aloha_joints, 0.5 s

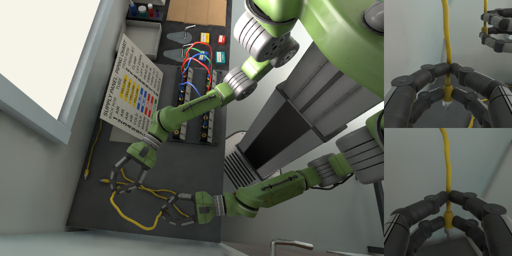R joints -1 -45 80 68 64 -35 28, 621 -89 1074, 90 42 -8, 42 -85 31, 0, tips 18 -6 147, 18 8 147, -18 11 145, -18 -11 145. L joints -12 -46 52 95 45 -27 67, 538 36 1007, 89 -44 -13, -43 -89 14, 0, tips 18 8 147, 18 -6 147, -18 -11 145, -18 11 145. Torso joints 710. Base. Camera 511 101 1776, -23 -31 -92, -84 54 3
[-0.214, -0.796, 0.901, 1.662, 0.783, -0.471, 1.172, 0.00, 0.018, 0.008, 0.147, 0.018, -0.006, 0.147, -0.018, -0.011, 0.145, -0.018, 0.011, 0.145, -0.011, -0.781, 1.397, 1.185, 1.110, -0.607, 0.485, 0.00, 0.018, -0.006, 0.147, 0.018, 0.008, 0.147, -0.018, 0.011, 0.145, -0.018, -0.011, 0.145, 0.710, 0.000, 0.000, 0.000]

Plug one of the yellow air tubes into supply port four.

[-0.202, -0.557, 0.608, 1.697, 1.184, -0.408, 0.779, 0.00, 0.019, -0.028, 0.122, 0.018, 0.041, 0.106, -0.018, 0.032, 0.112, -0.018, -0.032, 0.112, -0.293, -0.890, 0.789, 1.820, 1.220, 0.077, 0.105, 0.00, 0.018, 0.031, 0.121, 0.018, -0.040, 0.106, -0.018, -0.033, 0.111, -0.018, 0.033, 0.112, 0.710, 0.000, 0.000, 0.000]
